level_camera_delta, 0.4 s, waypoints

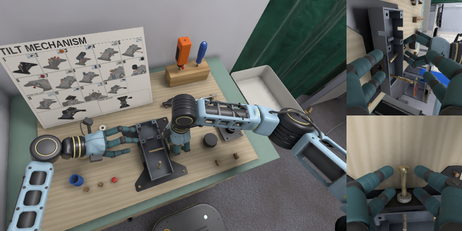R 80 644 234, 3 100 -7, 34 -7 -94, 28, tips 19 -22 131, 19 22 131, -19 22 131, -19 -22 131. L -82 577 213, 85 42 31, 40 -91 14, 59, tips 19 38 131, 19 -38 131, -19 -38 131, -19 38 131. Base. Camera 692, 9 87 48, 99 -11 0

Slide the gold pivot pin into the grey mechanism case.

R534510512508500503501t500500500i500500500m500501500r500500500 L500500500500500500501t500500500i500500500m500500500r500500500 B500500500
